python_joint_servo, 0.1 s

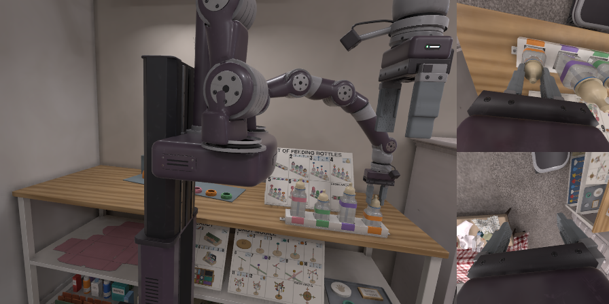R joints 12 -11 22 115 0 54 -12, 331 -247 440, 0 0 -100, 0 100 0, 94. L joints 16 67 19 52 0 42 71, 557 332 127, 0 0 -100, -100 5 0, 34. Torso joints 865. Base. Camera 132 -676 455, -16 97 -17, 98 17 5
right.servo_j([0.215, -0.184, 0.379, 2.000, 0.000, 0.947, -0.215])
right.gripper.move(0.094)
left.servo_j([0.280, 1.172, 0.326, 0.900, -0.003, 0.741, 1.243])
left.gripper.move(0.034)
torso.move(0.865)
base.move(0.000, 0.000, 0.000)

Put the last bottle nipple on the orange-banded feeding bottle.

right.servo_j([0.215, -0.182, 0.379, 1.998, -0.001, 0.948, -0.214])
left.servo_j([0.280, 1.177, 0.326, 0.898, -0.003, 0.740, 1.243])
left.gripper.move(0.070)
